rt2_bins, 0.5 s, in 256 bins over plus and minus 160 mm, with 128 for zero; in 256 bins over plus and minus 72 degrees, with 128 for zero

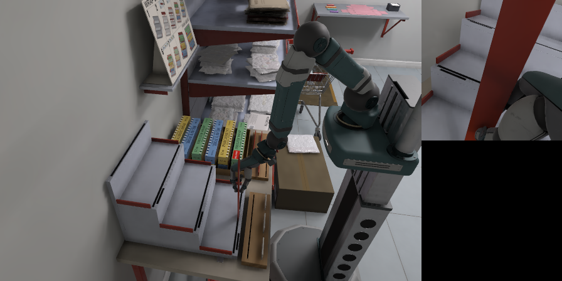R 455 240 1025, 2 43 -90, 100 -4 0, 0, tips 16 35 124, 17 55 126, 6 44 69. Base. Camera 419 985 1845, 15 -77 -62, -98 -18 -1

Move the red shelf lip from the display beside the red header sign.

0 128 128 128 128 128 128 205 127 120 128 127 139 128 128 128 132 128 128 128
